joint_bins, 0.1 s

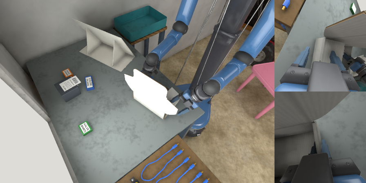R joints -10 8 82 -2 -60 4, 585 -130 878, 49 6 -87, 12 -99 0, 13. L joints -1 1 98 24 -70 12, 552 126 945, 48 -39 -78, 11 -86 50, 72. Torso joints 802. Base. Camera 1009 318 1720, -39 -44 -81, -74 67 0

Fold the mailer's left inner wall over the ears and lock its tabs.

128 128 128 128 128 128 22 115 131 128 110 127 141 153 128 128 128 128
